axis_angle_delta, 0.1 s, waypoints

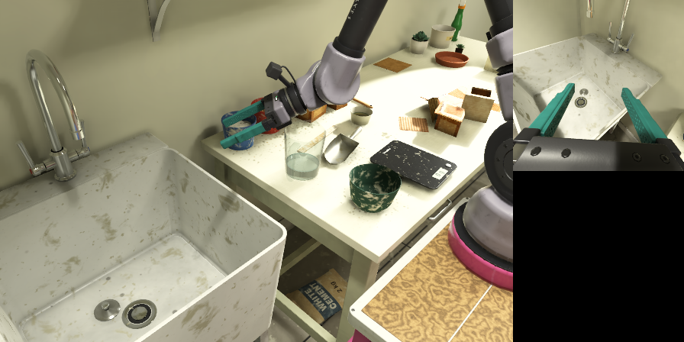R 761 47 500, 59 65 -48, 74 -68 -1, 80. Camera 153 536 966, 59 -55 -59, -68 -73 0

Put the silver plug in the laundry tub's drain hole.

position: 2.9 8.4 -3.6; rotation: -0.81 0.55 -0.22 1.9
